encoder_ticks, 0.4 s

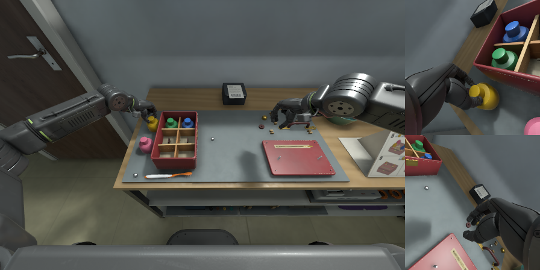R joints 120 76 -121 126 74 -53 36, 468 -260 944, 0 0 -100, 94 34 0, 19, tips 12 24 105, 20 55 106, 6 55 106, -9 34 55, -18 33 50. L joints 71 54 -79 93 72 -49 10, 590 230 840, 0 0 -100, -87 50 0, 12, tips 13 -21 105, 14 -55 105, 5 -37 54, -9 -34 49, -18 -33 44. Torso joints 648. Base. Head 0 52. Camera 129 0 1311, 61 0 -79, 0 -100 0
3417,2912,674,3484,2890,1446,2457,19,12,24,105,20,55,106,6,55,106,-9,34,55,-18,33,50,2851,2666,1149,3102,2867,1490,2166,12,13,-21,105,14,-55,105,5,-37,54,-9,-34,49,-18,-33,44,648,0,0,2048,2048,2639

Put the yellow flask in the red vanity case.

3417,2913,674,3484,2890,1446,2458,19,12,23,105,21,54,106,6,56,106,-9,34,54,-17,33,50,2898,2699,1186,3123,2965,1423,2070,0,16,-39,99,15,-39,99,5,-38,53,-9,-35,48,-18,-34,43,648,0,0,2048,2048,2639
